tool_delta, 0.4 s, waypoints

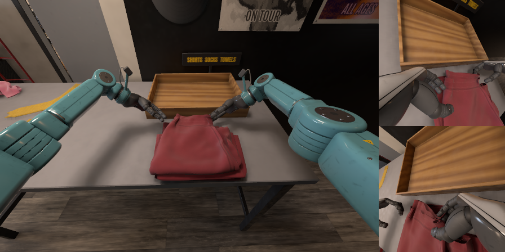R 92 376 461, -83 27 -48, -11 77 63, 28, tips 16 25 125, 21 68 125, 3 69 125. L -112 363 443, 78 36 -51, -16 -68 -72, 40, tips 15 -20 124, 21 -74 126, 4 -74 125. Base. Head 0 43. Camera 1277, 0 68 73, 100 0 0

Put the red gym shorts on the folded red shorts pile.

R500500500500500500499t500499500i500500500m501499500 L501523497505479526501t500500500i500500500m500500500 B500500500
